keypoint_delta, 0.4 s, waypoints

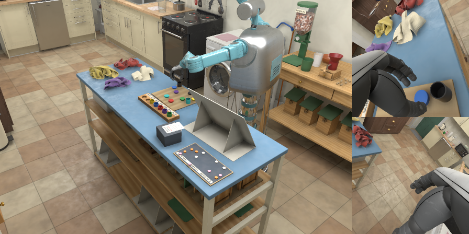R 321 603 2525, 0 100 0, -79 0 61, 96, tips 15 -12 123, 21 106 124, 4 106 125. L 6 1008 2076, 0 100 -1, 90 0 -44, 43, tips 15 -18 124, 24 -75 125, 6 -76 125. Base. Camera 1090, 0 55 84, 100 0 0

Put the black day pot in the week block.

R500500500 L518516524503500498496500504t500500500i500500500m500500500 B500500500
